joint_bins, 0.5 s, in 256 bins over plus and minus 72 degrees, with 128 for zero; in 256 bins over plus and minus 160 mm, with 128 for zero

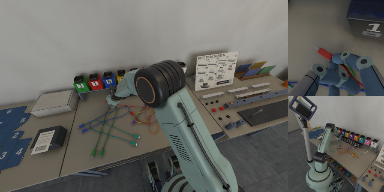R joints -26 35 93 -143 -9 -82, 571 338 43, 44 39 -81, -19 -84 -51, 12, tips 0 28 102, 6 -2 142, -8 -1 143. Torso joints 146. Base. Camera 60 192 644, 64 -16 -75, -24 -97 0

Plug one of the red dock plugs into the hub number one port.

128 128 128 134 128 122 30 128 128 128 128 128 128 128 128 128 128 128 128 128
